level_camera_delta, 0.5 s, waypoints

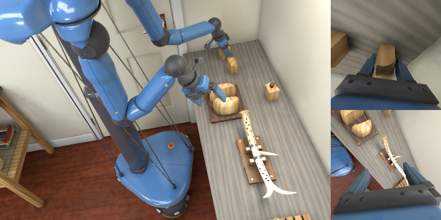R 39 797 672, 48 88 2, 84 -46 -29, 94. L 176 1094 1289, 28 95 12, -32 -2 95, 54. Base. Camera 1130, -13 77 62, 99 17 0

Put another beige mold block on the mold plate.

R500500500500500500500 L500500500500500500487 B500500500
